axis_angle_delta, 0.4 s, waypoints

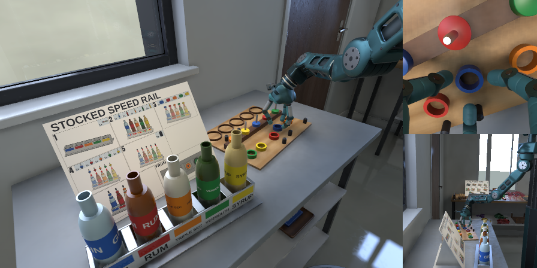R 411 -374 47, 0 0 -100, -95 -30 0, 48, tips 0 -32 152, 29 17 152, -28 16 152. Base. Camera 293 481 503, 42 -74 -52, -89 -46 -6

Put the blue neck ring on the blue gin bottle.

position: 0.1 -0.1 -2.2; rotation: -0.42 0.90 0.04 0.5; gripper: 3.9; thumb: 0.0 0.2 0.0; index: -0.3 -0.2 0.1; middle: 0.1 -0.1 0.1
base: 0.0 0.0 0.0
